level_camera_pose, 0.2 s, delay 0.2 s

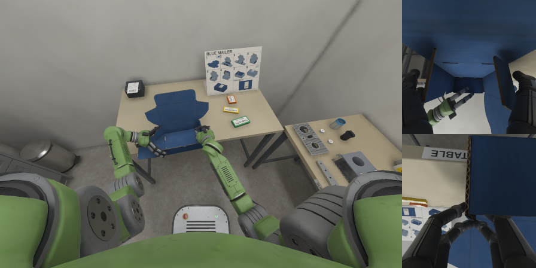R 6 689 468, -18 57 80, -97 6 -25, 3, tips 18 -8 147, 18 11 147, -18 9 148, -18 0 141. L -221 724 411, 80 57 18, -22 0 97, 126, tips 18 85 139, 18 -93 136, -18 -91 136, -18 97 133. Base. Head 0 57. Camera 1566, 0 84 54, 100 0 0
R501672367482557580403506475003t500500500i500500500m500500500r500500500 L445681353580557518478500597126t500500500i500500500m500500500r500500500 B500500500 E500500

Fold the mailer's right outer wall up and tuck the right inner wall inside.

R502674366482558580403505475000t501520490i502474486m500472484r501512495 L445681352580557518478500598126t500501500m500501501r500497503
